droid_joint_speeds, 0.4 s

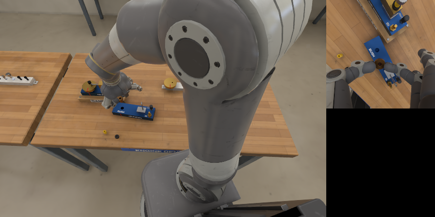R joints -37 6 -7 126 -20 41 82, 471 202 131, 25 2 -97, 54 -83 12, 17, tips 0 -23 159, 30 95 176, 0 18 161, -30 95 177. Torso joints 745. Base. Camera 6 136 720, 51 -15 -85, -28 -96 0

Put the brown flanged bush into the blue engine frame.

[-0.37, 0.31, -0.12, 0.07, -0.89, -0.28, 1.14, 0.98, 0.000, 0.000, 0.000, 0.000, 0.000, 0.000, 0.000, 0.000, 0.000, 0.000, 0.000, 0.000, 0.000, 0.000, 0.000, 0.000]
